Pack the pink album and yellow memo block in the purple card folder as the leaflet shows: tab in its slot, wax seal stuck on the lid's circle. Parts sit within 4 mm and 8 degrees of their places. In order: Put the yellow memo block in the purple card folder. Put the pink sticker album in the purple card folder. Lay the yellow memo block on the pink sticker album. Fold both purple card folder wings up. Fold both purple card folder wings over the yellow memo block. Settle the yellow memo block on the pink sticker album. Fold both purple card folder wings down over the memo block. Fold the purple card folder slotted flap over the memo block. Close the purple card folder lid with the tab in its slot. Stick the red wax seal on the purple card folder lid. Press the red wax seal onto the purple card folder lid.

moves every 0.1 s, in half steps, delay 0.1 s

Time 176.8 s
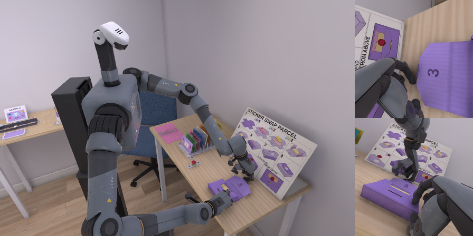C531 R538706412525586545583457536007t517530607i526564608m506544571r487541563e435640345 L568706452476592531411466532016t517478608i526430609m506459577r487460567e505612507

Lm500495509
Lm500494509
Lm500494509
Lm500493509
Lm500492508
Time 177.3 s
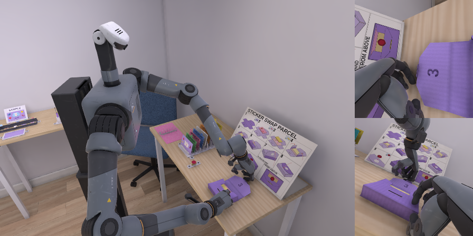C531 R538706412525586545583457536007t517530607i526564608m506544571r487541563e435640345 L568706452476592531411466532021t517478608i526430609m506450592r487460567e505612507

Lm500491508
Lm500491507
Lm500490507
Lm500489506
L494504496m500489506
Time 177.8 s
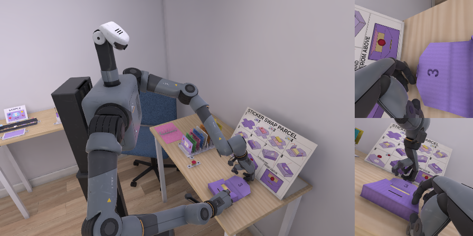C531 R538706412525586545583457536007t517530607i526564608m506544571r487541563e435640345 L568706452476592531411466532027t517478608i526430609m506437605r487460567e505612507

L486506493m500488505
L484496494499500498500m500487504
L489482496498500496500m500487503
L489472494498500495500m500486502
L483466492497500493500m500490502
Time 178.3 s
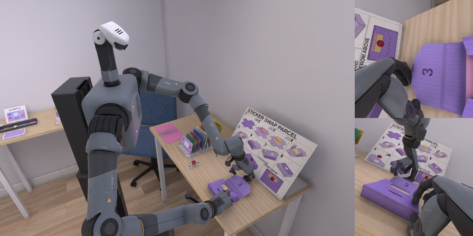C531 R538706412525586545583457536007t517530607i526564608m506544571r487541563e435640345 L565705451477593530411468532037t517478608i526430609m506417613r487460567e506610510

L479464492498500490500m500493502
L476466491498500490500m500495502
L471468489497500493500m500496502
L468470486495500493500m500496502e503476521
L464476483495500493500m500496502
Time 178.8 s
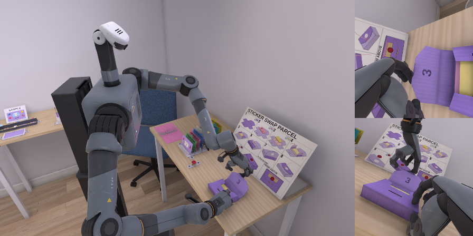C531 R538706412525586545583457536007t517530607i526564608m506544571r487541563e435640345 L559695449485595527408476533044t517478608i526430610m506404617r487460567e507604518

L461480482494498496500m500496502
L460486483493498499500m500496502
L462492484494498501500m500496502
L475498489496500502500m500495502
Lm500495501
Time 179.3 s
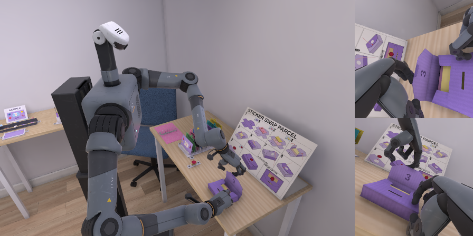C531 R538706412525586545583457536007t516530607i526564608m506544571r487541563e435640345 L548690444489597522407482533047t517478608i526430610m506398620r487460567e507601522

Lm500495501
Lm500495501
Lm500495501
Lm500495500
L500502500m500495500
Lm500495500
Lm500495500
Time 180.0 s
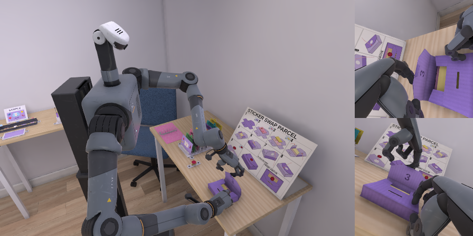C531 R538706412525586545583457536007t516530607i526564608m506544571r487541563e435640345 L547690444488597521407482533053t517477608i526430610m506386622r487460567e507602523

Lm500496500
L502502499m500497500
hold
L494504496498500505500
L480506489495498509500
L472510486494498511500
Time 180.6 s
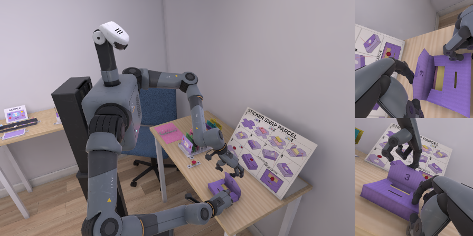C531 R538706412525586545583457536007t516530607i526564608m506544571r487541563e435640345 L546691443486597520408480533056t517477608i526430610m506379622r487460567e507602523

L472514486495498513500e500504496
L477516488495498513500
L483520490495496513500
L487522490494496511500
L490524491493498510500
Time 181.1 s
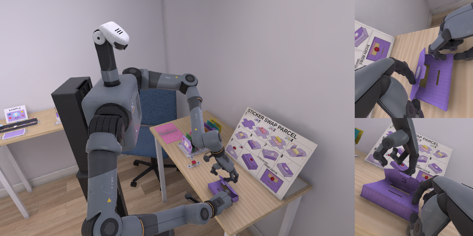C531 R538706412525586545583457536007t516531607i526564608m506544571r487541563e435640345 L539695440475596515410471532056t517477608i526431609m506379622r487460567e506604522

L496522486493498505500
L505518481496500500500
L506514473498500495500
L507510466500500491500
L506508464500502491500
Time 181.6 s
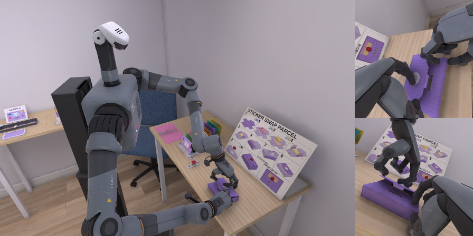C531 R538706412525586545583457536007t516530607i525563608m506544571r487541563e435640345 L538699435474596510410472532055t517477608i526432609m506379622r487460567e506609520

L507506466500502491500i500499500
L505504476500500491500
L503502488
hold
hold
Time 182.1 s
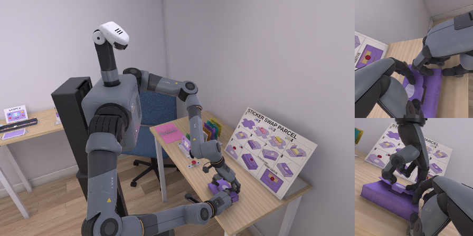C531 R538706412525586545583457536007t516530607i525563608m506544571r487541563e435640345 L539700428480597511408478532056t517477608i526431609m506379622r487460567e506611513

hold
hold
L501504502
L500506500e501496497
L500508500
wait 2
